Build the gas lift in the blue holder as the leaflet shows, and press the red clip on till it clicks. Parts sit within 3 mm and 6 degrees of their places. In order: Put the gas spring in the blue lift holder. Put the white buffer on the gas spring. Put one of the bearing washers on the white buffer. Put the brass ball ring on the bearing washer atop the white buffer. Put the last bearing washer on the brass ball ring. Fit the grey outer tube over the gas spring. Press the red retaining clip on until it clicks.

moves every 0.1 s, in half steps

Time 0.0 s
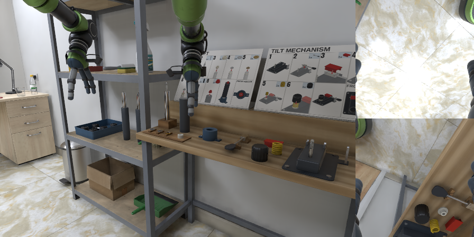C515 R510540440500600500510500600126t500425646i512574647m488574647e503453377 L410529461500600500490500400126t500575645i512426647m488426647e399438399

R500498496t500501500i500499500m500499500 L499496492t500499500i500501500m500501500
R502500498504496502500t500509500i500491500m500491500 L505498492502506498500t500491500i500509500m500509500
R504504500508490505500t500512500i500488500m500488500 L513504491504514496500t500488500i500512500m500512500
R510510501515482511500t500511500i500489500m500489500 L525512490508524493500t500489500i500511500m500511500
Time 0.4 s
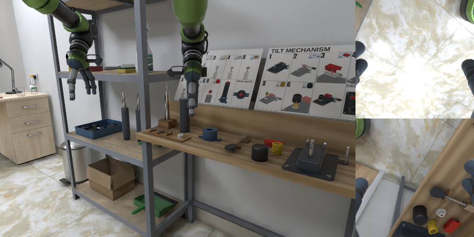C515 R510540441498600502507498600112t500435646i512564647m488564647e503454376 L411530460501600501486501401113t500566646i512436647m488436647e400439399

R514514501521474515500t500510499i500490499m500490499 L535518488512536493500t500489500i500511500m500511500
R520516499525466518500t500511500i500489500m500489500 L543520483513544491500t500489500i500511500m500511500
R522514498527462518500t500511500i500489500m500489500 L547520477513548491500t500489500i500511500m500511500
R522512494529460516500t500512500i500488500m500488500 L546518475513550491500t500489500i500511500m500511500
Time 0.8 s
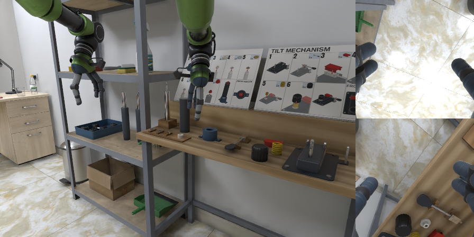C515 R513543441487598514490485598088t500447646i512552647m488552647e505459370 L418533459507600506464508407088t500553646i512448647m488448647e402447392

R521508491529460514500t500511500i500489500m500489500 L546516471513550491500t500489500i500511500m500511500
R521506485527458512500t500511500i500489500m500489500 L544514467511550491500t500489500i500511500m500511500
R521502481527456510500t500511500i500488500m500488500 L542512463512550493500t500489500i500512500m500512500
R522500476524456506500t500512500i500488500m500488500 L539510459510550495500t500489500i500512500m500512500
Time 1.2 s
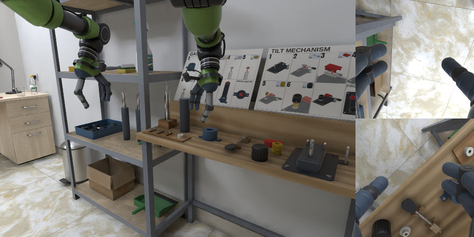C515 R516544440476594524470469590062t500460646i512539647m488539647e507465361 L425536454513599510441516421063t500541646i512461647m488461647e404456383

R522498472524456504500t500512500i500488500m500488500 L537508455510552495500t500488500i500512500m500512500
R522494468522454502500t500512500i500488500m500488500 L533504450508552495500t500495499i500504499m500504499
R524492464522454500500t500502500i500498500m500498500 L530502446508552497500t500484496i500512497m500512497
R523490460522452498500t500511497i500492498m500492498 L526498442508552497500t500496499i500503499m500503499
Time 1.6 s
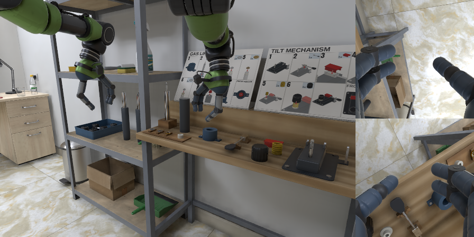C515 R520543435468590528450458576041t500470646i512528647m488528647e507471351 L431537447518598510421521442039t500528644i512472645m488472645e405464372

R523490456520452497500t500505500i500495500m500495500 L522496440508552499500t500488497i500510498m500510498
R523488452518452495500t500510497i500492498m500492498 L518492437506552502500t500504502i500498502m500498502
R524486448518452493500t500518494i500485496m500485496 L513490433506552504500
R526484444515452491500t500504499i500497499m500497499 L509488429504552504500
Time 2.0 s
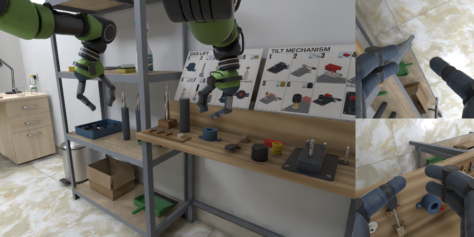C515 R523542428462588528431453555015t500485642i512517644m488517644e506475341 L434536437520598508408522467039t500528645i512472647m488472647e404470361

R526482440513452489500t500508498i500493499m500493499 L505484427504552504500i500498500m500498500
R528482438511452485500t500489504i500507503m500507503 L501480426502552506500
R528480436511452483500 L497478422503552508500t500501500
R530478434509454481500 L490474420503552510500
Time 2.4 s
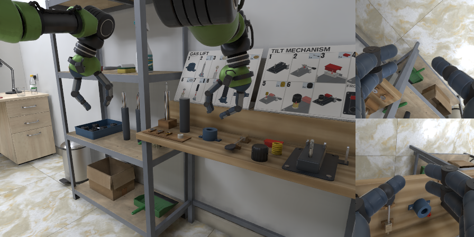C515 R528539419462589524416456531026t500478645i512521646m488521646e504478331 L435533425519598504402519495041t500530646i512471646m488471646e401475349

R531476430507454481500 L484470419503552510500
R531474428505454480500 L480466419503550512500
R533474428504454478500 L474462418503550512500
R533472426502454476500 L468458416501550514500
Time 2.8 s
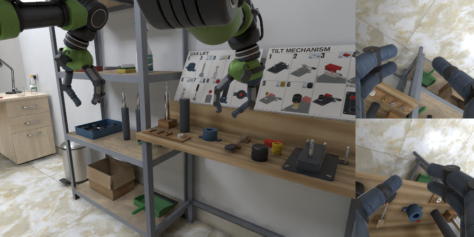C515 R534535407467593517407465508029t500476645i512523647m488523647e501480321 L432527413513599501403513523042t500530646i512471646m488471646e396479337

R535468425500456474500 L462454414501550516500
R535466423498456472500 L460452419501548516500
R537462423496458470500 L459452425501544516500
R537460421494458470500 L462456438501536514500
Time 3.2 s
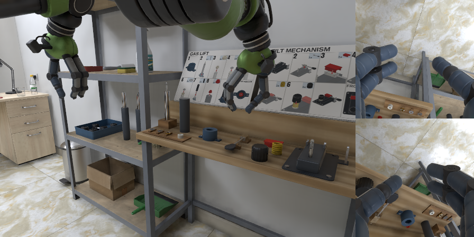C515 R540530396478597510403479485029t500476645i512523647m488523647e497480311 L426520400505600500412504547042t500530646i512471646m488471646e389480325

R539456421492460468500 L469464452501528512500
R537456425492462468500 L478476469501518508500
R535456429492466470500
R530462442492472474500
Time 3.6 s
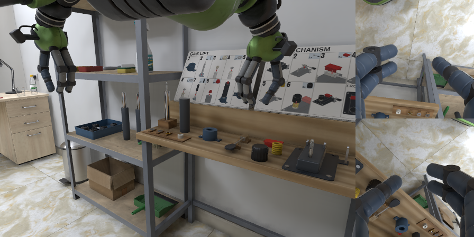C515 R546523384493600503406494466029t500476645i512523647m488523647e492480303 L422516395500600500417501556042t500530646i512471646m488471646e385480319

R521470454493480480500 L498498496
R514478471495488488500
hold
R503494492
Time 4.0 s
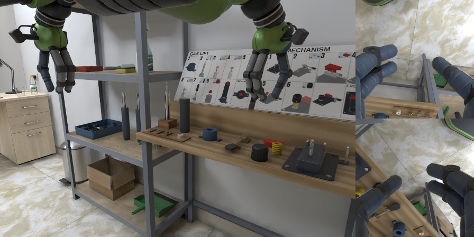C515 R549520379499600500409499459029t500476645i512523647m488523647e490479299 L422516395500600500417500556042t500530646i512471646m488471646e385480319

R500498496500498498500
hold
hold
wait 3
R498498496 L498498496
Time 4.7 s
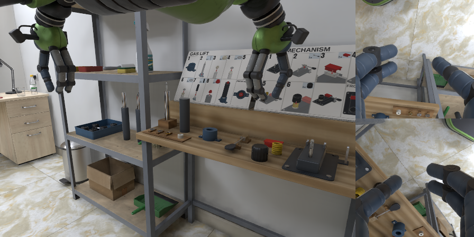C515 R549520379500600500409500459029t500476645i512523647m488523647e490479299 L422516395500600500417500556042t500530646i512471646m488471646e385480319

R498498494
hold
hold
hold
hold
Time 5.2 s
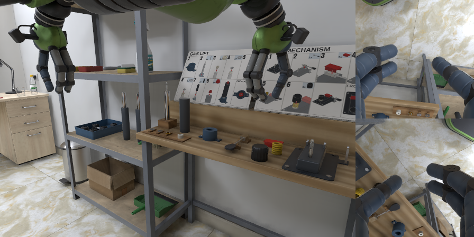C515 R549520379500600500409500459029t500476645i512523647m488523647e489479298 L422516395500600500417500556042t500530646i512471646m488471646e385480319

B502501498
B508503494
B516506488
B524509481
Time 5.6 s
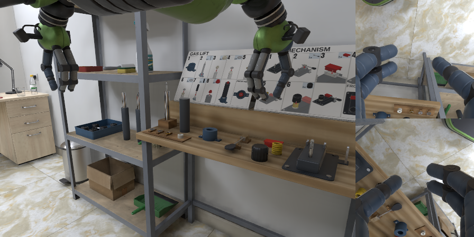C515 R550520379500600500408500461029t500476645i512523647m488523647e489479301 L423516399500600500418500558042t500530646i512471646m488471646e384480323

L498502506 B531512475
B538514469
B545516464
B550518460
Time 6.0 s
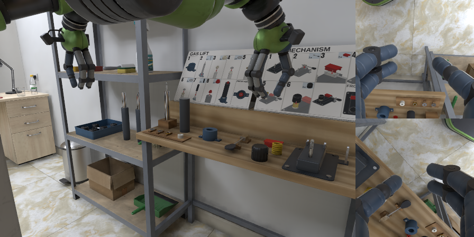C515 R553520387500600500405500470029t500476645i512523647m488523647e485479313 L429516418500600500424500565042t500530646i512471646m488471646e383480344

R500500502 B554520457
B558521453
B561521451
B563522450
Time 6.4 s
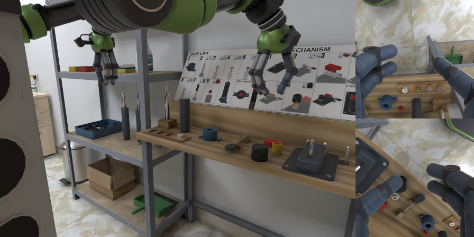C515 R558520397500600500401500484029t500476645i512523647m488523647e481479332 L440516445500600500434500575042t500530646i512471646m488471646e384480377

B563522450
B563522450
B562521451
B559521453
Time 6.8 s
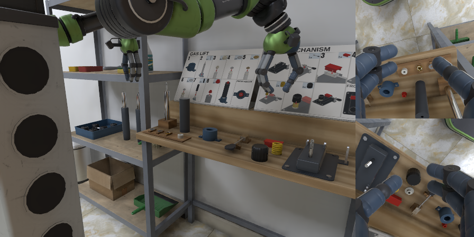C515 R566520406500600500400500498029t500476645i512523647m488523647e480479353 L457516471500600499446501584042t500530646i512471646m488471646e391480412

B555520455
B550518459
B545516464
B539515469
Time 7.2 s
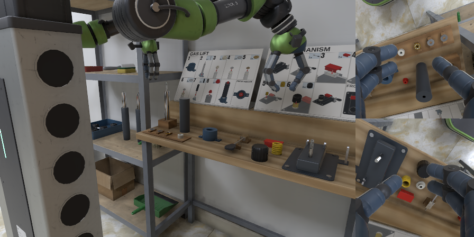C515 R573520412500600500400500510029t500476645i512523647m488523647e481479370 L472516490500600499456501590042t500530646i512471646m488471646e400480440

B532512474
B525509480
B517507486
B509504492
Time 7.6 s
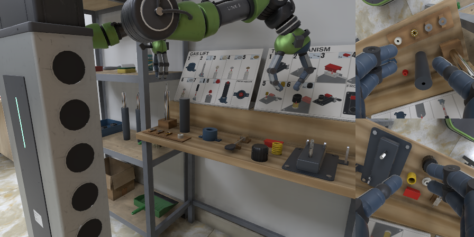C515 R577520415500600500401500515029t500476645i512523647m488523647e483479379 L480516498500600499461501592042t500530646i512471646m488471646e406480454

hold
hold
hold
hold
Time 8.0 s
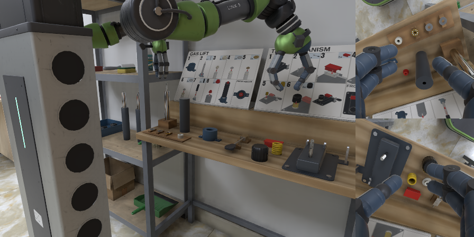C515 R576520414500600500401500516029t500476645i512523647m488523647e483479380 L480516497500600500461500592042t500530646i512471646m488471646e407480455

hold
hold
hold
hold
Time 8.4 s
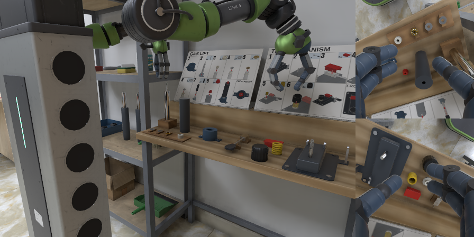C515 R577520415500600500401500516029t500476645i512523647m488523647e483479380 L480516498500600499461501592042t500530646i512471646m488471646e407480455

hold
L500502522t500499500
L504506554i500501500m500501500
L510512592500502500500
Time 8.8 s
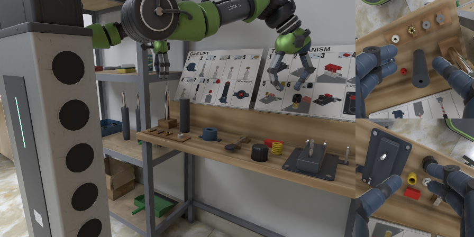C515 R577520414500600500401500516029t500476645i512523647m488523647e483479380 L481517502500600499461501592041t500529646i512471646m488471646e408480455

L512516617
L513518635
L512518642502502500500
L511518636
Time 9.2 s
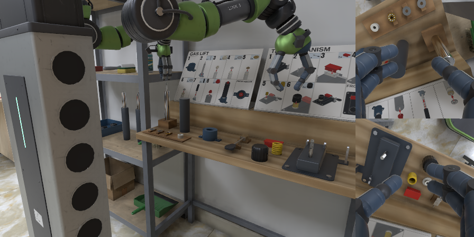C515 R577520415500600500401500516029t500476645i512523647m488523647e483479380 L483520523500600499462501593040t500529646i512472646m488472646e417480460

L510516622
L507512596504502498500
L505508570
L501504542
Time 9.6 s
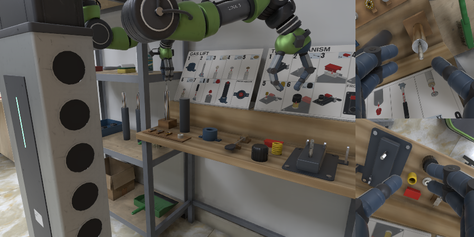C515 R577520415500600500401500516029t500476645i512523647m488523647e483479380 L484522538500600500463500593040t500529646i512472646m488472646e424479467

hold
hold
L498500500500500500500
hold
hold
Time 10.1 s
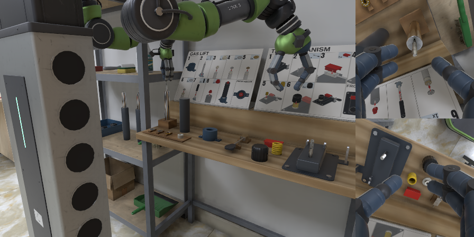C515 R577520414500600500401500516029t500476645i512523647m488523647e483479380 L485522540501600500463500593040t500529646i512472646m488472646e425478468

L498516500
L498534502500500502500
L498560502
L498576500
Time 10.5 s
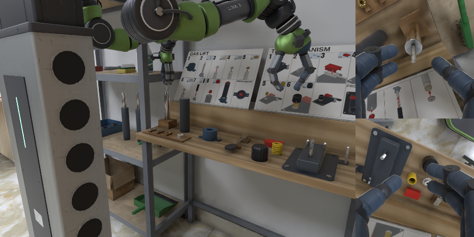C515 R577520414500600500401500516029t500476645i512523647m488523647e483479380 L485528540500600500463500593040t500529646i512472646m488472646e425478468

L498586498
L498586498
L498572498
L498554498t500495500i500504500m500504500
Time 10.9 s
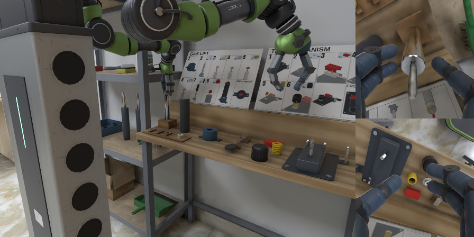C515 R577520414500600500401500516029t500476645i512523647m488523647e483479380 L484541540499600500463500593040t500529646i512472646m488472646e425478468

L498532498t500488500i500512500m500512500
L498518500t500488500
Lt500497499i500502500m500502500
L498504500t500490497i500507498m500507498
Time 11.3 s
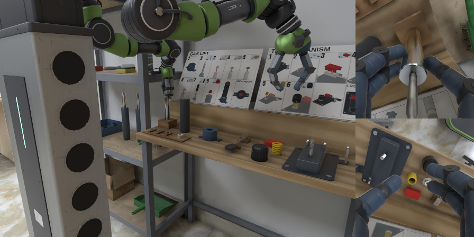C515 R577520414500600500401500516029t500476645i512523647m488523647e483479380 L484544540499600500463500593023t500520645i512480647m488480647e425478468

Lt500483492i500513495m500512495
L500502498t500478490i500518493m500518493
hold
Lt500480491i500518493m500517494
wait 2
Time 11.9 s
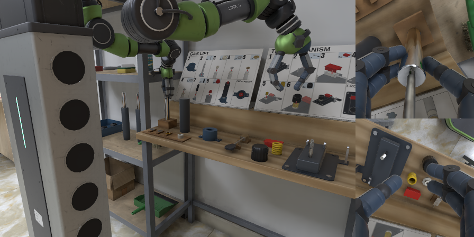C515 R577520414500600500401500516029t500476645i512523647m488523647e483479380 L485545540500600500463500593018t500517644i512482646m488482646e426478468

L498478500
L498454500
L498434500
L500428496
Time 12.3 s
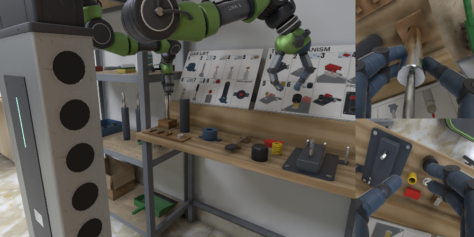C515 R577520415500600500401500516029t500476645i512523647m488523647e483479380 L485539540500600500463500593018t500517644i512482646m488482646e425478468

L502438476
L509454451
L518470419
L531480392
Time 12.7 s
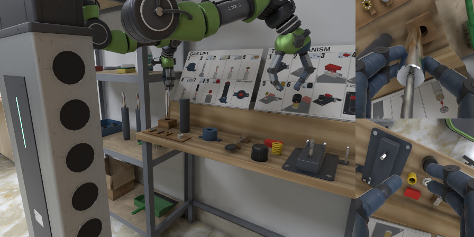C515 R577520415500600500401500516029t500476645i512523647m488523647e483479380 L486532532500600500463500593018t500517644i512482646m488482646e423479466

L543486375
L555488368
L572490375498500498500
L586490384
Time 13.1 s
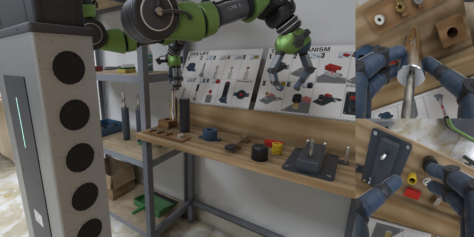C515 R577520414500600500401500516029t500476645i512523647m488523647e483479380 L496530513500600500463499593018t500517644i512481646m488482646e423479461

L603492397496500498500
L616490408
L625492417
L625492427
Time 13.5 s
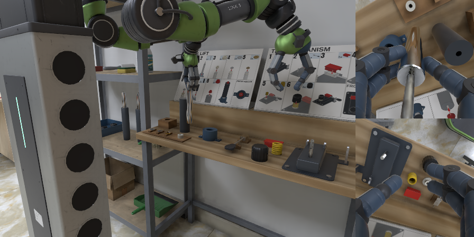C515 R577520415500600500401500516029t500476645i512523647m488523647e483479380 L514530498500600499463501593018t500517644i512481646m488482646e434477462

L618494436t500481492m500518493
L601498447
L573504461
L546510475
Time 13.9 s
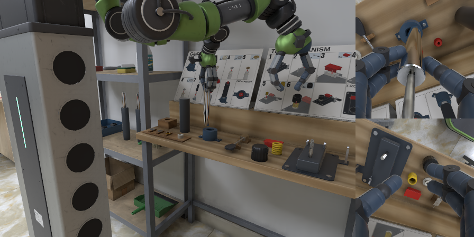C515 R577520414500600500401500516029t500476645i512523647m488523647e483479380 L530530490500600499463501593018t500517644i512482646m488482646e450472462

L523508486
L508504493
hold
hold
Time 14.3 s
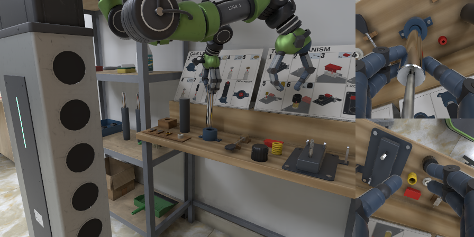C515 R577520414500600500401500516029t500476645i512523647m488523647e483479380 L532532489500600499463501593018t500517644i512482646m488482646e453470462

hold
L498498500
R498498500 L500502504498500498500
L500506506498500496500
L500508506
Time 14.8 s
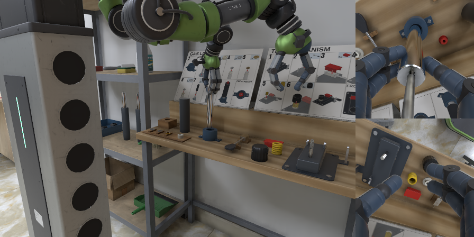C515 R577520414500600500401500516029t500476645i512523647m488523647e483479380 L532532490501600498463502593018t500517644i512482646m488482646e453470462

L498510504
L498510502500500498500
L498510502
L498512500
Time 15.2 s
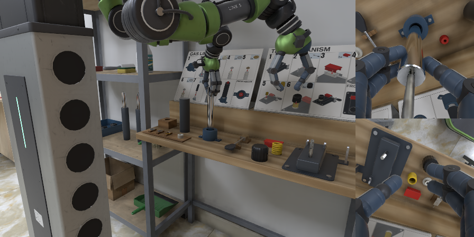C515 R577520414500600500401500516029t500476645i512523647m488523647e483479380 L533535490502600498464503593018t500517644i512482646m488482646e453470462

L498512500
L498512498
L498510500
L496512498
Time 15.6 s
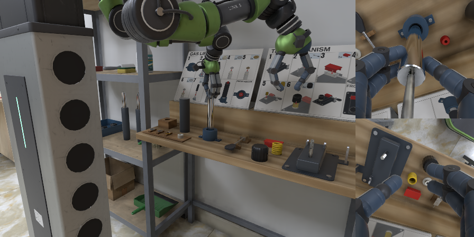C515 R577520414500600500401500516029t500476645i512523647m488523647e483479380 L533537490502600498463503593018t500517644i512482646m488482646e453470462

L496512500
L496512498
L498512500
L498512500
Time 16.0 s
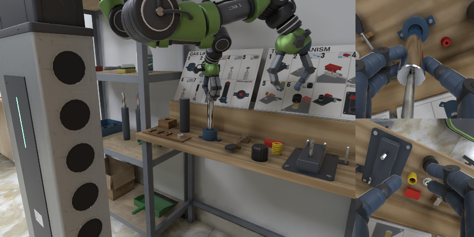C515 R577520414500600500401500516029t500476645i512523647m488523647e483479380 L533540490502600498463503593018t500517644i512482646m488482646e453470462

L498512500t500482493i500518493
L498512500
L496512498
L496512498
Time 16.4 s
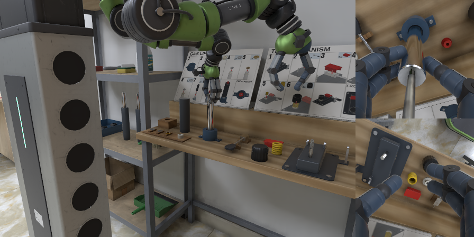C515 R577520414500600500401500516029t500476645i512523647m488523647e483479380 L533542490502600498463503593018t500517644i512482646m488483646e454469462

L498510498
L498510500
hold
hold
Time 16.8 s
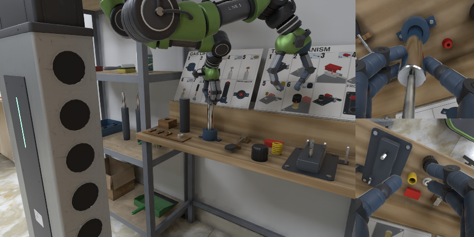C515 R577520414500600500401500516029t500476645i512523647m488523647e483479380 L533544490502600498464503593018t500517644i512482646m488483646e454469462

hold
L498496500
hold
hold
